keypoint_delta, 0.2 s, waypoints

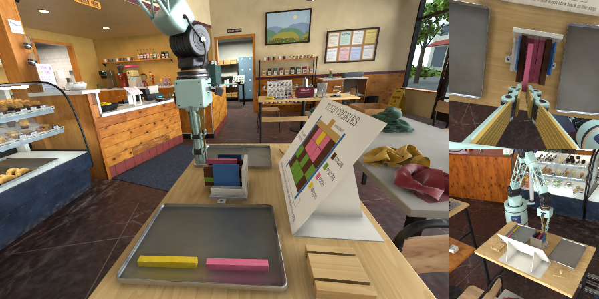R -92 254 671, 0 100 -1, -15 -1 -99, 12. Base. Camera 367, -2 33 94, 100 5 0

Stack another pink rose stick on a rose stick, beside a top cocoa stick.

R501508501499500497501500506 B500500500
